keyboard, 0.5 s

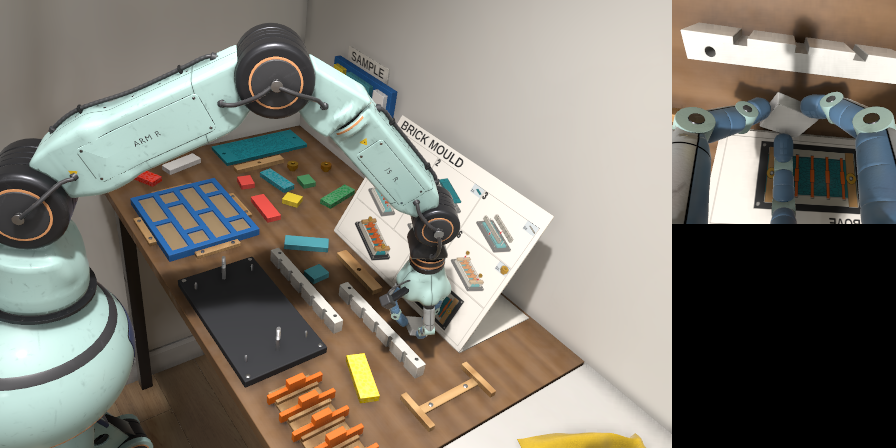R 225 800 822, 7 100 5, -18 -4 98, 31, tips 0 -21 145, 22 12 146, -22 12 146. Base. Camera 844, 5 58 81, 100 -9 0

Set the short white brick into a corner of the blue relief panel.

> a66 r42 w54 k1 q4 j1 x15 thumb 0 -1 1 index 1 2 0
